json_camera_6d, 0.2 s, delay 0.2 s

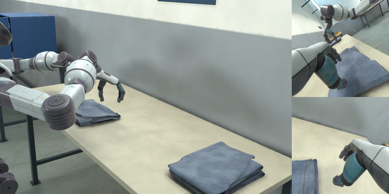R -193 7 1728, -1 93 36, 100 0 5, 72, tips 21 12 153, 30 104 155, 6 104 154. L -449 -46 2016, 19 98 2, -57 10 82, 72, tips 21 -12 153, 30 -104 155, 6 -104 154. Base. Camera 733, 3 -95 -32
{"right": {"position": [-0.193, 0.007, 1.728], "rotation": [-0.045, -0.356, 0.933, 0.999, -0.004, 0.047], "gripper": 0.072, "thumb": [0.021, 0.012, 0.153], "index": [0.030, 0.104, 0.155], "middle": [0.006, 0.104, 0.154]}, "left": {"position": [-0.449, -0.046, 2.016], "rotation": [-0.802, 0.165, -0.574, -0.566, 0.098, 0.819], "gripper": 0.072, "thumb": [0.021, -0.012, 0.153], "index": [0.030, -0.104, 0.155], "middle": [0.006, -0.104, 0.154]}, "base": [0.000, 0.000, 0.000]}

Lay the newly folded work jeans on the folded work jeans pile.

{"right": {"position": [-0.209, 0.012, 1.733], "rotation": [0.206, -0.332, 0.921, 0.975, 0.153, -0.163], "gripper": 0.072, "thumb": [0.021, 0.012, 0.153], "index": [0.030, 0.104, 0.155], "middle": [0.006, 0.104, 0.154]}, "left": {"position": [-0.458, -0.036, 2.032], "rotation": [-0.802, 0.163, -0.575, -0.553, 0.164, 0.817], "gripper": 0.072, "thumb": [0.022, -0.012, 0.153], "index": [0.030, -0.104, 0.155], "middle": [0.006, -0.104, 0.154]}, "base": [0.000, 0.000, 0.000]}
